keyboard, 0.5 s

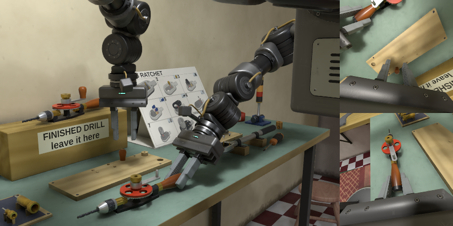R 13 308 749, -55 65 -53, -69 1 72, 24. L -110 232 850, 0 100 -1, -100 0 2, 33. Camera 1033, 0 20 98, 100 0 0

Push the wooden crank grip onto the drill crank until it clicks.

R> x9 L> a11 f25 w44
